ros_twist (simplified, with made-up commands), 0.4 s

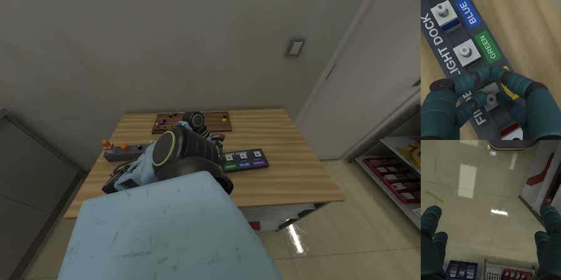R 411 -182 273, 0 0 -100, 0 100 0, 112, tips 19 -66 131, 19 66 131, -19 66 131, -19 -66 131. L 210 439 80, 39 -29 -88, -60 -80 0, 0, tips 19 6 130, 19 -7 130, -19 -12 131, -19 14 131. Base. Head 74 47. Camera 73 76 618, 18 65 -73, 96 -27 0

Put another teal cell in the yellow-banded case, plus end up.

right_twist: {linear: {x: 0.000, y: -0.001, z: 0.000}, angular: {x: 0.00, y: 0.00, z: 0.00}}
right_gripper: {position: 0.112}
right_thumb: {thumb_x: 0.000, thumb_y: 0.000, thumb_z: 0.000}
right_index: {index_x: 0.000, index_y: 0.000, index_z: 0.000}
right_middle: {middle_x: 0.000, middle_y: 0.000, middle_z: 0.000}
right_ring: {ring_x: 0.000, ring_y: 0.000, ring_z: 0.000}
left_twist: {linear: {x: 0.000, y: 0.000, z: 0.000}, angular: {x: 0.00, y: 0.00, z: 0.00}}
left_gripper: {position: 0.026}
left_thumb: {thumb_x: 0.000, thumb_y: 0.037, thumb_z: 0.003}
left_index: {index_x: 0.000, index_y: -0.036, index_z: 0.003}
left_middle: {middle_x: 0.000, middle_y: -0.037, middle_z: 0.002}
left_ring: {ring_x: 0.000, ring_y: 0.031, ring_z: 0.003}
cmd_vel: {linear: {x: 0.000, y: 0.000}, angular: {z: 0.000}}
head: {pan: 0.00, tilt: 0.00}
